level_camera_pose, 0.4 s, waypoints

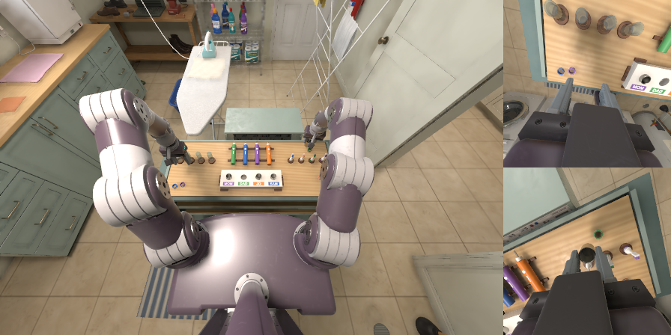R 318 730 585, 6 96 26, 97 0 -23, 31. L -327 672 416, 0 100 0, 100 0 0, 52. Base. Head 0 60. Camera 861, 0 87 49, 100 0 0
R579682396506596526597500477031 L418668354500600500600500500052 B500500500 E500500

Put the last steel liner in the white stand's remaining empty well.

R547679380497597525600501508026
